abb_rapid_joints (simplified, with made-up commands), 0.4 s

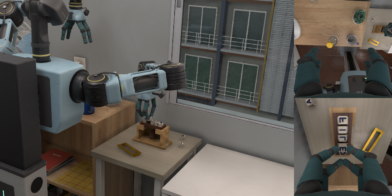R joints 103 49 -108 103 -84 81 53, 477 -210 127, 0 -1 -100, -100 3 0, 13, tips 18 -15 130, 19 15 131, -19 6 128, -19 -6 128. L joints 141 31 -104 82 -48 109 -37, 422 140 445, 0 0 -100, 0 -100 0, 112, tips 19 66 131, 19 -66 131, -19 -66 131, -19 66 131. Torso joints 672. Base. Camera -893 -943 753, 83 44 -33, 48 -88 4
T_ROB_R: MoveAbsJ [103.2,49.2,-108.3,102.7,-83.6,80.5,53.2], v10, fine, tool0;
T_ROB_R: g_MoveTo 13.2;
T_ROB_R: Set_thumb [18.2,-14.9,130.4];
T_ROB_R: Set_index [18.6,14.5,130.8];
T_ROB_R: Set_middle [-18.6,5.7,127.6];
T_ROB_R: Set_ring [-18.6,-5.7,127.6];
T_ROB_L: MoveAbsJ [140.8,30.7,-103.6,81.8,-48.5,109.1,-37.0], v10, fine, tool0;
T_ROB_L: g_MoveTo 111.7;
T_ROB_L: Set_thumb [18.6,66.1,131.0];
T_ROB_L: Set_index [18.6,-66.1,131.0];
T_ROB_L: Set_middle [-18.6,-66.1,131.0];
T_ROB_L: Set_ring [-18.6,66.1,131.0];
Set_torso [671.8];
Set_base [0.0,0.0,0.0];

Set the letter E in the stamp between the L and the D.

T_ROB_R: MoveAbsJ [101.4,48.9,-109.1,102.6,-85.2,78.6,53.5], v40, fine, tool0;
T_ROB_R: g_MoveTo 0.0;
T_ROB_R: Set_thumb [18.2,-3.3,125.5];
T_ROB_R: Set_index [18.6,-4.2,122.2];
T_ROB_R: Set_middle [-18.6,-3.8,122.6];
T_ROB_R: Set_ring [-18.6,3.9,122.6];
